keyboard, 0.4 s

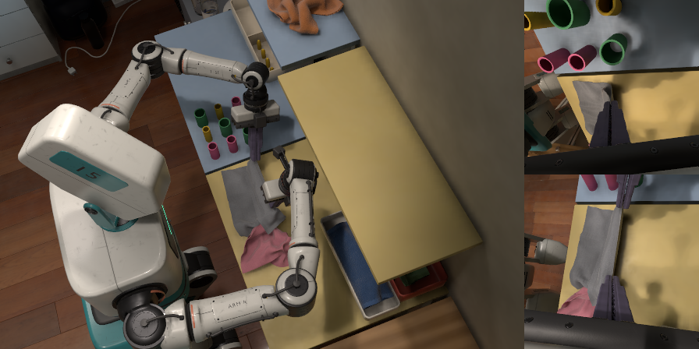R -89 1447 675, -31 94 15, 91 25 33, 2. L -144 1444 828, -9 90 -43, 91 25 33, 2. Base. Camera 1515, -8 88 47, 100 9 0

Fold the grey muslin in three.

R> a5 f1 s3 i2 l5 x2 L> a6 f1 s2 i2 l5 x2
